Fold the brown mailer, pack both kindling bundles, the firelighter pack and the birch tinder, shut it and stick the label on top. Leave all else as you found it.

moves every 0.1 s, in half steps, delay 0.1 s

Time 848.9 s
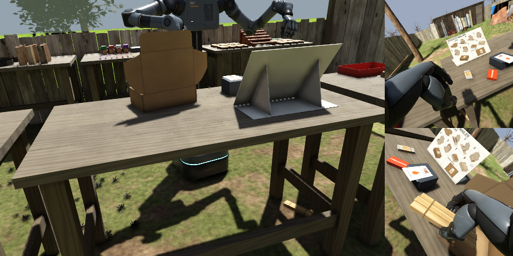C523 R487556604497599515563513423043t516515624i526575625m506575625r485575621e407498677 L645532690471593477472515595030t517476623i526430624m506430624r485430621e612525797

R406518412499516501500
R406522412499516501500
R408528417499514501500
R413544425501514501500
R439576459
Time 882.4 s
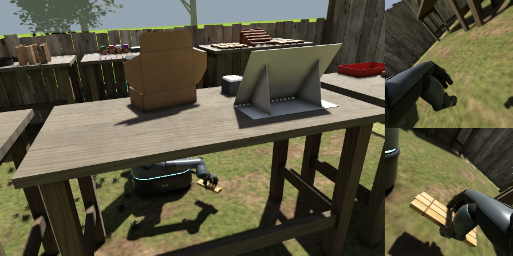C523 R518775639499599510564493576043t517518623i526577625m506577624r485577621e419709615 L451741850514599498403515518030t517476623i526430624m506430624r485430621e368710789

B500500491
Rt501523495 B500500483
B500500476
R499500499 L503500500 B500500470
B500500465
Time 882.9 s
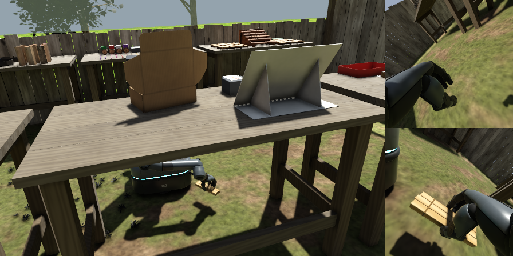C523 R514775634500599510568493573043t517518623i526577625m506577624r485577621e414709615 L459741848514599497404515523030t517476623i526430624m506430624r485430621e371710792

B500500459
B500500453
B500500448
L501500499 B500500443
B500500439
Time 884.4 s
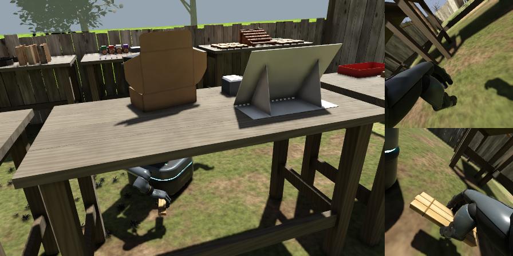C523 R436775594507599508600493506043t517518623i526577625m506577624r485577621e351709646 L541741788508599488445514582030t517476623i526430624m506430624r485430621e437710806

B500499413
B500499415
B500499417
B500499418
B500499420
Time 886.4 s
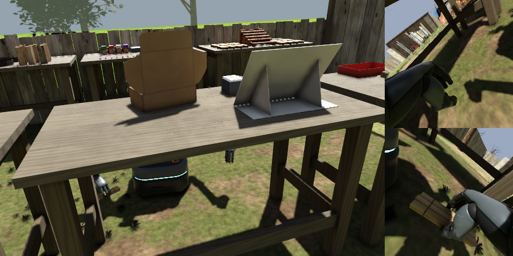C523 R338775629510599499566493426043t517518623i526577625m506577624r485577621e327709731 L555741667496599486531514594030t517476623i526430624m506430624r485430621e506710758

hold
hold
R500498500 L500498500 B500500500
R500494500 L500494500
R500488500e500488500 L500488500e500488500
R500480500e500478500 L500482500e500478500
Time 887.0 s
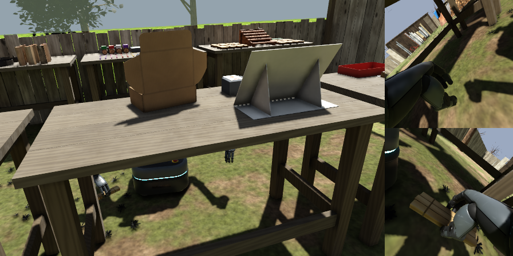C523 R337775629510599500567493426043t517518623i526577625m506577624r485577621e327709731 L555740667496599486531515594030t517476623i526430624m506430624r485430621e506710757

R500474500e500472500 L500476500e500472500
R500470500e500468500 L500470500e500468500
R500464500e500462500 L500464500e500462500
R500458500e500460500 L500458500e500460500
R500450500t503523495i499486497r499497500e499458501 L500452500e500458500
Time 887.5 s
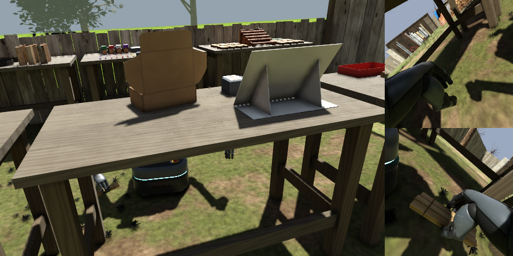C523 R337766629510599499567493426043t517518623i526577625m506577624r485577621e327701731 L555732667496599486531514594030t517476623i526430624m506430624r485430621e506702758

R500448500e499456501 L500450500e503458500
R500452500e499458501 L500452500e503458500
R500460500e500462500 L500460500e500462500
R500464500e501462499 L500464500e499462499
R499460499e500460500 L500462500e500460500
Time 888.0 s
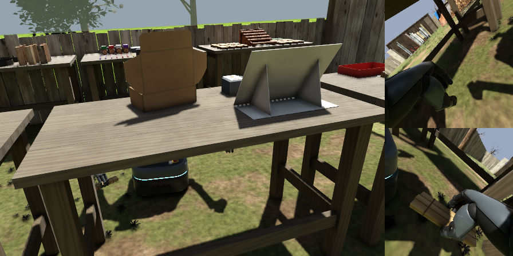C523 R337753629510599500567493426043t517518623i526577625m506577624r485577621e326690731 L555720667496599486531514594030t517476623i526430624m506430624r485430621e507691758

R499460499e500460500 L500460500e500460500
R500460500e500460500 L500460500e500460500
R500460500e500460500 L500460500e500460500
R500460500e500460500 L500460500e500460500
R500462500e500460500 L500462500e500460500
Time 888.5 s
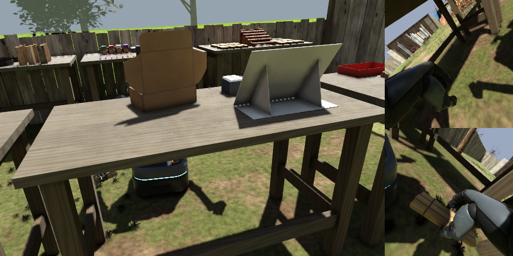C523 R337742629510599499567493426043t517518623i526577625m506577624r485577621e326679731 L555709667496599486531515594030t517476623i526430624m506430624r485430621e507680758

R500458500e500458500 L500458500e500460500
R500458500e500460500 L500460500e500460500
R500458500e500460500 L500460500e500460500
R500462500e500460500 L500462500e500460500
R500462500e500460500 L500462500e500460500
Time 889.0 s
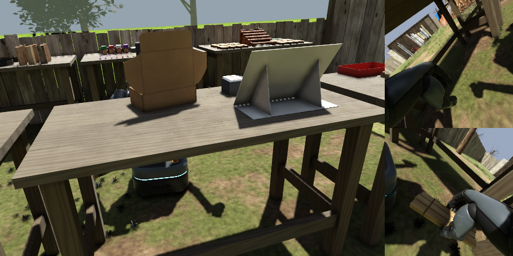C523 R337731629510599500567493426043t517518623i526577625m506577624r485577621e326668731 L555697667496599486531514594030t517476623i526430624m506430624r485430621e507668758

R500456500e500458500 L500458500e500460500
R500456500e500458500 L500458500e500460500
R500458500e500458500 L500458500e500458500
R500462500e500458500 L500460500e500458500
R500458500t501523495i500486497r499497499e500458500 L500458500e500458500
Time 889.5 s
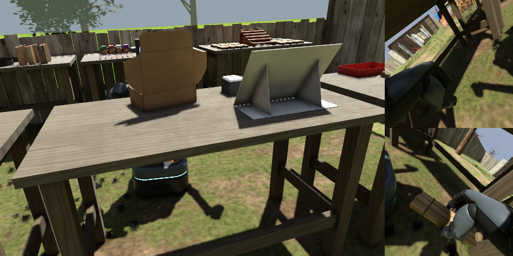C523 R337720629510599500567493426043t517518623i526577625m506577624r485577621e326656731 L555686667496599486531515594030t517476623i526430624m506430624r485430621e507657758

R500458500e500458500 L500458500e500458500
R500456500e500458500 L500458500e500458500
R500458500e500460500 L500460500e500458500
R500458500e500460500 L500458500e500460500
R500460500e500460500 L500460500e500460500
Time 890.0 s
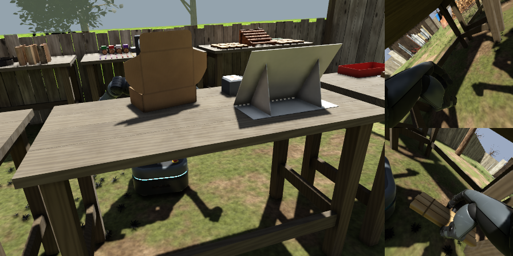C523 R337709629510599500567493426043t517518623i526577624m506577624r485577621e326645731 L555675667496599486531514594030t517476623i526430624m506430624r485430621e507646758

R500460500e500460500 L500460500e500460500
R500458500e500458500 L500460500e500460500
R500458500e500458500 L500458500e500460500
R500460500e500460500 L500460500e500460500
R500462500e500460500 L500462500e500460500
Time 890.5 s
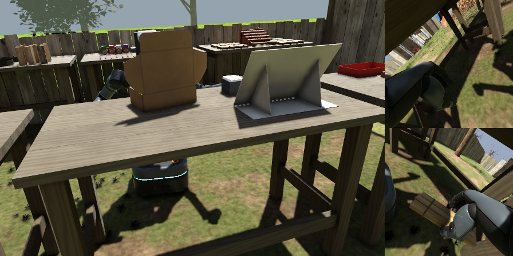C523 R337697629510599499567493426043t517518623i526577624m506577624r485577621e326634731 L555664667496599486531514594030t517476623i526430624m506430624r485430621e507635758

R500460500e500460500 L500462500e500460500
R500458500e500460500 L501460501e500460500
R500460500e500460500 L501462501e500460500
R500458500e500460500 L500458500e500460500
R500458500e500460500 L500458500e500460500
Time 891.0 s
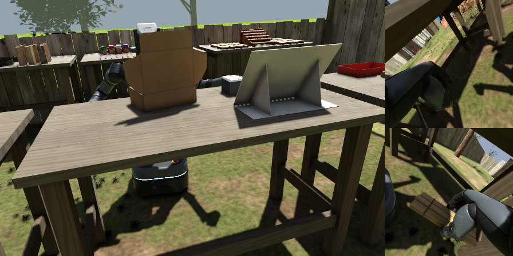C523 R337687629510599500567493426043t517518623i526577624m506577624r485577621e326623731 L555653667496599486531515594030t517476623i526430624m506430624r485430621e507624758

R500460500e500460500 L500460500e500460500
R500464500e500460500 L500464500e497460500
R500470500e501462499 L500470500e497460500
R500476500e501470499 L500478500e497468500
R500482500e501480499 L500484500e497480500
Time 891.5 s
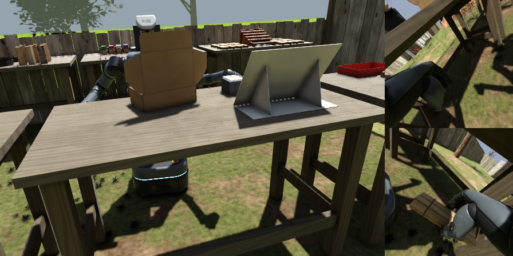C523 R337677629510599499567493426043t517518623i526577624m506577624r485577621e326612731 L555643667496599486531515594030t517476623i526430624m506430624r485430621e506613758

R500490500e500490500 L500490500
L500494500
hold
hold
hold
R500494500 L500496500
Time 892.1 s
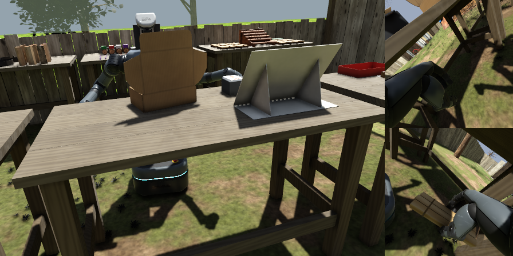C523 R337676629510599499567493426043t517518623i526577624m506577624r485577621e327609731 L555641667496599486531515594030t517476623i526430624m506430624r485430621e506610757

R500490500t503523496i500486498r499497500e501492501 L500492500e500492500
R501484501e501484501 L500484500e500484500
R500476500e500476500 L500478500e500476500
R500470500e500468500 L500470500e500470500
R500462500e500462500 L500462500e500462500
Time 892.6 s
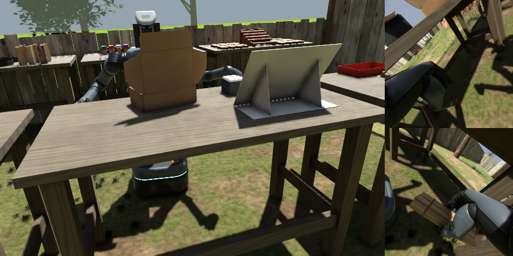C523 R337671629510599500567493426043t517518624i526577625m506577624r485577621e327606731 L555637667496599486531515594030t517476623i526430624m506430624r485430621e506607757

R500456500e500458500 L500456500e500458500
R500450500e499456501 L500452500e501456501
R500448500e497456503 L500448500e503456500
R500454500e499458501 L500454500e501458501
R500458500e500460500 L500460500e500460500
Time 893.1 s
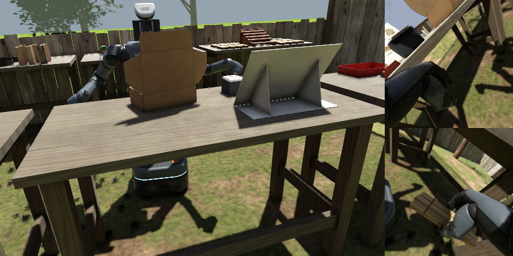C523 R337659629510599500567493426043t517518624i526577625m506577624r485577621e326595731 L555625667496599486531514594030t517476623i526430624m506430624r485430621e507596758

R500460500e500460500 L500460500e499460499
R500458500e500458500 L500460500e499460499
R500458500e500458500 L500458500e500458500
R500456500e500458500 L500458500e500458500
R500456500e500458500 L500456500e500456500
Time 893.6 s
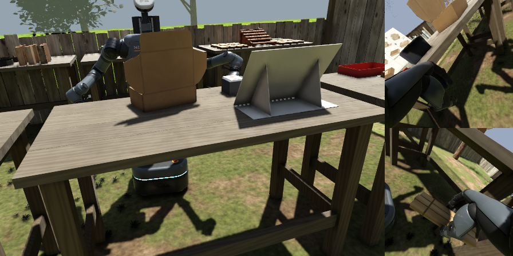C523 R337647629510599500567493426043t517518624i526577625m506577624r485577621e326584731 L555613667496599486531515594030t517476623i526430624m506430624r485430621e507584757

R500458500e500458500 L500458500e500458500
R500462500e500460500 L500462500e500460500
R500458500e500460500 L500458500e500460500
R500458500e500458500 L500458500e500460500
R500458500e500458500 L500460500e500458500
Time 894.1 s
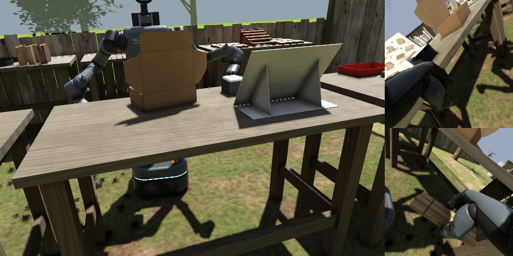C523 R337636629510599499567493426043t517518624i526577625m506577624r485577621e326572731 L555602667496599486531514594030t517476623i526430624m506430624r485430621e507573758

R500458500e500458500 L500460500e500458500
R500458500e500458500 L500458500e500458500
R500458500e500458500 L500456500e500458500
R500458500e500458500 L500458500e500458500
R500456500e500458500 L500458500e500458500
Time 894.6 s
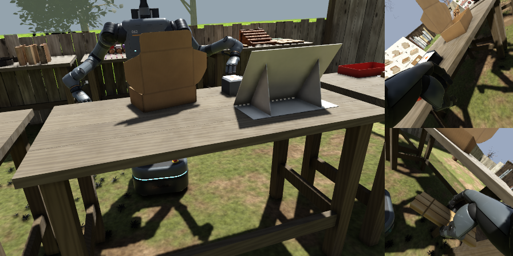C523 R337624629510599500567493426043t517518624i526577625m506577624r485577621e326561731 L555590667496599486531515594030t517476623i526430624m506430624r485430621e507562758

R500456500t501523495i500486498r499497500e500458500 L501458501e500458500
R500456500e500458500 L500458500e500458500
R500456500e500458500 L500458500e500458500
R500460500e500458500 L500458500e500458500
R500458500e499458499 L500456500e500458500
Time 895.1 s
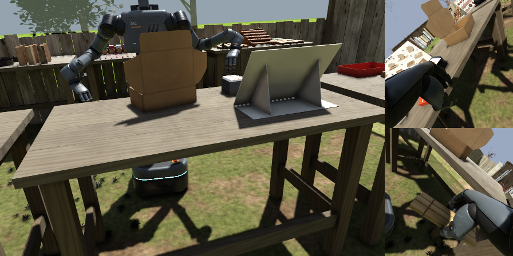C523 R337613629510599500567493426043t517518624i526577625m506577624r485577621e327549731 L555579667496599486531514594030t517476623i526430624m506430624r485430621e507550758

R500460500e499458499 L500460500e500460500
R500460500e500460500 L500462500e500460500
R500460500e500460500 L500462500e500460500
R500460500i500486497r499497499e500460500 L500460500e500460500
R500460500t502523495i500486497r499497499e500460500 L500460500e500460500
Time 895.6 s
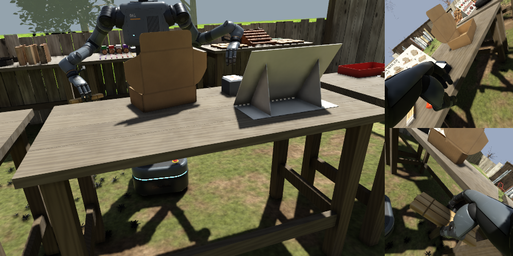C523 R337602629510599499567493426043t517518624i526577625m506577624r485577621e326538731 L555568667496599486531514594030t517476623i526430624m506430624r485430621e507539758

R500460500e500460500 L500460500e500460500
R500464500e501462499 L500464500e497462500
R500470500e503464497 L500472500e497462500
R500478500e501472499 L500480500e497472500
R500486500i500487498r499497500e500484500 L501488501e499484501
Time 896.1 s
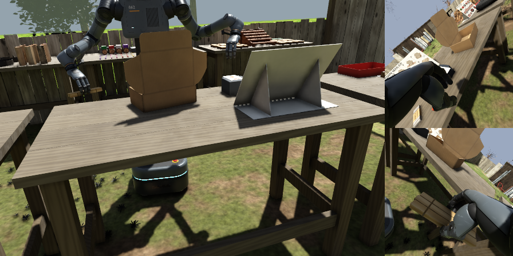C523 R337592629510599499567493426043t517518624i526577625m506577624r485577621e327527731 L555559667496599486531514594030t517476623i526430624m506430624r485430621e506528757

Ri500487498r499497500 L500492500
Ri500486498r499497500 L500496500
Ri500486498r499497500
Ri500486497r499497499
Ri500486497r499497499
R504496499i500486497r499497499
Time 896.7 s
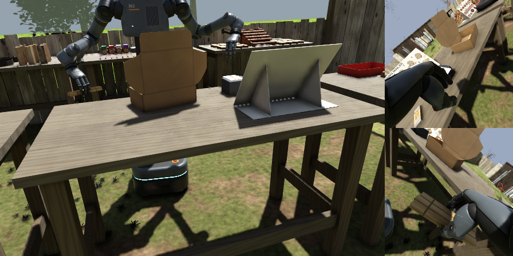C523 R337591629510599499567493426043t517518624i526577625m506577624r485577621e327525731 L555557667496599486531514594030t517476623i526430624m506430624r485430621e506526757

R529488487i500487498r499497500
R556478472500502500500i500487498r499497500
R582468459t503523495i500487498r499497500
R599460451497504500500i500486498r499497500
R603456449497504500500i500486498r499497500
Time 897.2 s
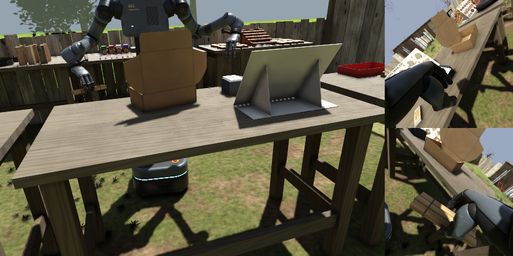C523 R348587624510599500566493425043t517518624i526577625m506577624r485577621e327528728 L555557667496599486531514594030t517476623i526430624m506430624r485430621e506526757

R606454449499504499500t502523495i500486497r499497500e519548450
R603450449499504499500i500486497r499497499e524550441
R599444448497506497500i500486497r499497499e526548434
R596438448496508496500i500486498m500494498r499497499e528544430
R595438449494508497500i500486498r499497500e533544425
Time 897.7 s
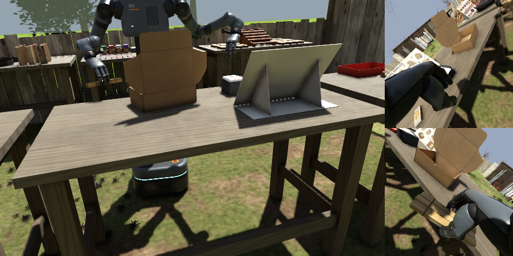C523 R377574609511599497563491422043t517518624i526577624m506577624r485577621e332540713 L555557667496599486531514594030t517476623i526430624m506430624r485430621e506526758

R601448449494508497500i500486498r499498500
R605464448496508496500i500486498r499498500
R611476445496506496500i500486497r499497500
R611484445497504497500i500486497r499497500
R612490447496506498500i500486497r499497500
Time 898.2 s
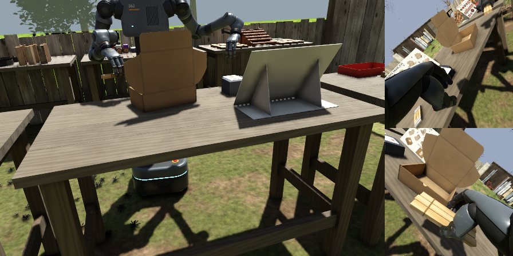C523 R404562595513599493556486418043t517518624i526577625m506577624r485577621e344551690 L555557667496599486531514594030t517476623i526430624m506430624r485430621e506526758

R612496447496506498500i500487498r499497499
R615498447497504497500i500487498r499497499
R612498447497504497500i500486498r499497500e553490420
R612500447497506497500i500486498r499498500e534476408
R609502447494506497500i500486498r499497500e530464403
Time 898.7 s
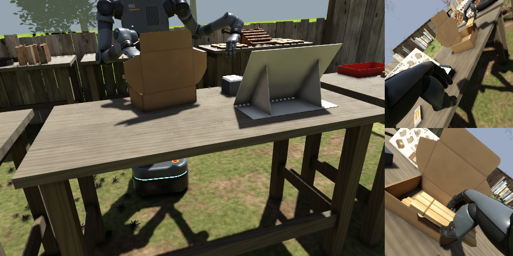C523 R436560580514598490552484416043t517518624i526577625m506577624r485577621e362552667 L555557667496599486531514594030t517476623i526430624m506430624r485430621e506526758

R603520447496504496500i500486498r499497499e531460410
R594542448497504497500i500486498r499497500e532458423
R564576457i500486498r499497500e523470448
R531602468i500486498r499497500e505480470
R506602483i500486497r499497499e499494490
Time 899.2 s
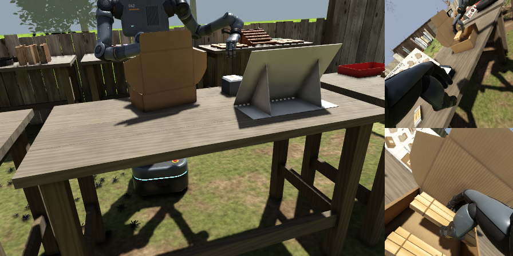C523 R462569566514598487549481415043t517518624i526577625m506577624r485577621e370542645 L555558667496599486531514594030t517476623i526430624m506430624r485430621e506526758

R496584493i500486497r499497499e503504506
R494560500i500486498r499497500e503506509
R496536501i500487498r499498500e499500501
R499520501i500487498r499497500e495496494
R497514500i500486498r499497500e495496491
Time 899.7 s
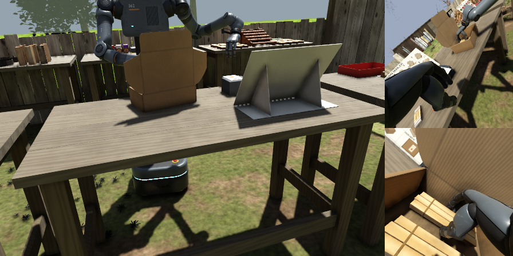C523 R463588563515598487549481415043t517518624i526577625m506577624r485577621e371541644 L555557667496599486531514594030t517476623i526430624m506430624r485430621e506526757

Rt501523495i500486498r499497500e496496496
Ri500486498r499497499
Ri500486497r499497499
Ri500486497r499497499
Ri500486497r499497500 L503500497500498500500t500504500i500497500m500496500r500496500
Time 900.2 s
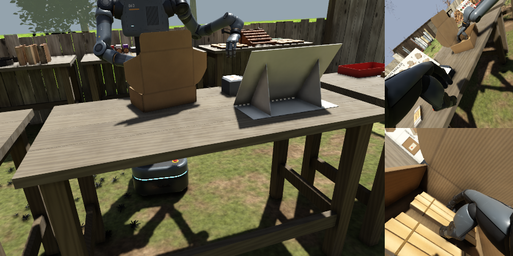C523 R463590563515598487548481415043t517518624i526577625m506577624r485577621e370540643 L555557667496599486531515594030t517476623i526430624m506430624r485430621e506526757

R500504500i500486498r499498500 L518508478503478503500t500509500i501492500m500491500r499491500
R500508500t501519496i500489498m500495499r499498500 L535516453504454504500t500514500i501487500m500486500r499486500
Rt500507499i500496499m500498499r500499500 L547522436505438506500t500517500i502484500m500484500r499484500
R500506500t500499500i500501500m500501500r500500499 L553526428507432504500t500518500i502483500m500483500r499485500
R500490500t500498500r500501500 L556526425507430504500t500514500i501487500m500486500r499486499e516544444
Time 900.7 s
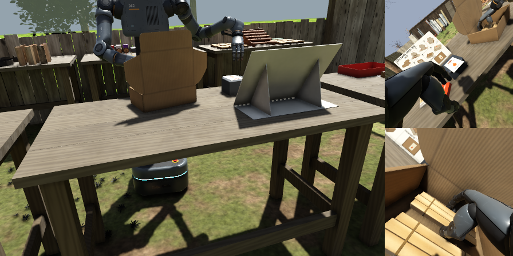C523 R463590563515598487548481415044t517517623i526578624m506578624r485578621e370540643 L563561657496599489496511599062t517493623i527414625m506414625r484413622e508529753

R499470499t500498500i500501500m500501500r500502500 L556526425505428506500i501492500e514552427
R499442499t500498500i500502500m500502500r500503500 L555524427505428506500e515552414
R497426503t500496500i500504500m500504500r500504500 L555526427507428504500r500499500
R491410511i500502500m500502500r500502500 L552540429507430504500
R481396518500500500500i500501500 L549554435506436503500
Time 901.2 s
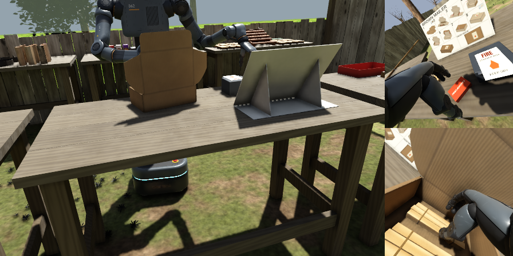C523 R462577564516598486548480415052t517513624i527581625m506581624r484582621e368539641 L578569637496600493435503576085t517504623i528403625m506402625r483402621e513541733

R463394516496496498500m500500501e448482489 L531562454504458502500
R440398510490492495500 L512562478501480499500
R424404501487490495500 L503540494500492497500
R414410496486490494500
R414414490485488492500 L500500500500500500500
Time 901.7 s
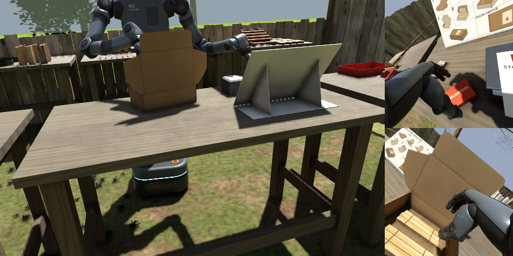C523 R448549566520596480552472419054t517511624i527582625m506582625r484582621e352535640 L584583629496600494417500555085t517504623i528403625m506402624r483403621e512547717

R415416489485488492500
R417416490486488494500
R420418490486490494500
R432430492487490495500
R445446494489492497500
